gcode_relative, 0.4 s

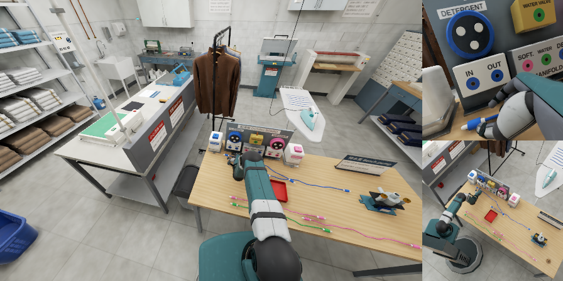R 761 -43 835, 76 45 -47, 59 -79 19, 19, tips 15 23 124, 15 71 125, 6 44 74. Base. Camera 22 167 1726, 72 -5 -69, -7 -100 0

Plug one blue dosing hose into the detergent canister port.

G91 G1 X10.5 Y4.6 Z-6.2 A-0.4 B0.0 C0.6 S19.0
